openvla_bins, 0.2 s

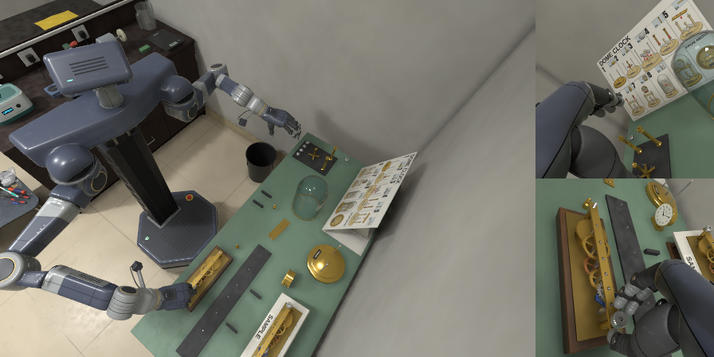R -297 404 926, -6 53 85, 95 -23 22, 23, tips 15 28 124, 24 66 125, 6 66 125, -10 40 66, -21 39 60. L 69 -180 1123, 34 54 77, -87 -12 47, 96, tips 15 12 123, 21 -106 124, 4 -106 125, -13 -107 122, -28 -104 102. Base. Camera 1108, 7 -53 -85

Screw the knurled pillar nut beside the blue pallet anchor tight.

128 128 128 134 86 60 62 128 128 128 128 128 128 128 128 128 128 128 128 128 128 128 128 128 128 128 128 128 255 128 128 128 128 128 128 128 128 128 128 128 128 128 128 128 128 128 128
